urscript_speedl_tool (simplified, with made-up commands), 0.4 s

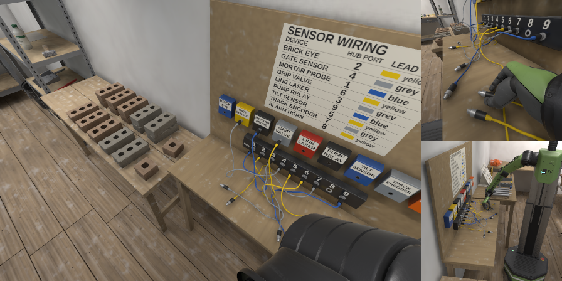R 420 791 194, -56 83 -6, -10 0 99, 10, tips 17 29 125, 16 65 126, 6 44 74, -10 41 66. Base. Head -34 46. Camera 1625, 0 72 70, 100 0 0

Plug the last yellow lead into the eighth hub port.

speedl(in_tool([0.000, 0.000, 0.000, 0.00, 0.00, 0.00]), a=5)
rq_move(255)
set_thumb([-0.001, 0.011, -0.002])
set_index([0.003, -0.016, 0.000])
set_middle([0.000, 0.000, 0.000])
set_ring([0.000, 0.000, 0.000])
set_base([0.000, 0.000, 0.000])
set_head([0.00, 0.00])
